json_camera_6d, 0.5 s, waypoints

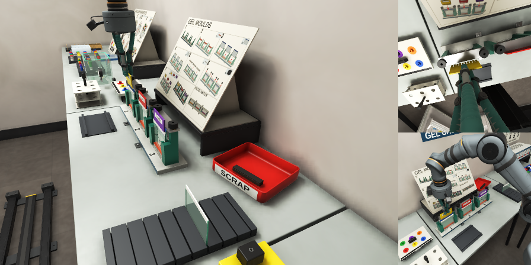R -258 -217 896, 0 88 48, 83 26 -49, 8. Base. Camera 399, 2 -88 -47
{"arm": {"position": [-0.258, -0.217, 0.896], "rotation": [0.558, -0.400, 0.727, 0.830, 0.265, -0.491], "gripper": 0.008}, "base": [0.000, 0.000, 0.000]}

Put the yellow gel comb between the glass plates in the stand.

{"arm": {"position": [-0.257, -0.209, 0.900], "rotation": [0.557, -0.401, 0.727, 0.830, 0.265, -0.490], "gripper": 0.000}, "base": [0.000, 0.000, 0.000]}
